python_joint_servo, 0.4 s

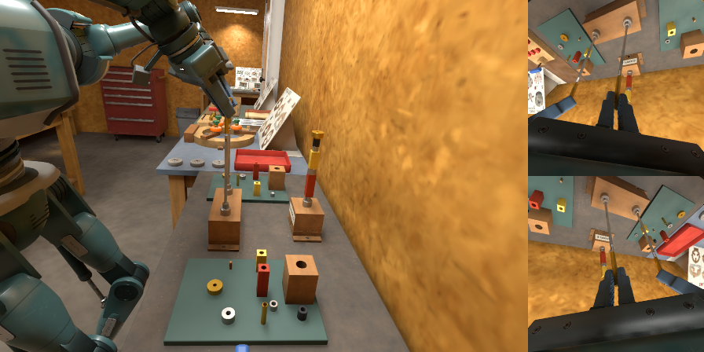R joints 113 40 -99 119 -100 62 -128, 471 -59 1107, 51 33 -80, -54 84 0, 8. L joints 114 38 -101 119 -101 60 -126, 470 44 1105, 51 -34 -79, 56 83 0, 8. Torso joints 414. Base. Camera 507 -587 1203, 8 91 -40, 100 -6 7
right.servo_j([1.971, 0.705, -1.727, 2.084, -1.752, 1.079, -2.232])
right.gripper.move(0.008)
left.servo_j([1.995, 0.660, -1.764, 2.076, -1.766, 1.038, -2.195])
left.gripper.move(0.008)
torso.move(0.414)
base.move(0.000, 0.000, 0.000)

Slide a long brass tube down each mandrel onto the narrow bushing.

right.servo_j([1.953, 0.703, -1.739, 2.091, -1.783, 1.067, -2.217])
right.gripper.move(0.006)
left.servo_j([1.987, 0.659, -1.779, 2.085, -1.789, 1.027, -2.181])
left.gripper.move(0.006)
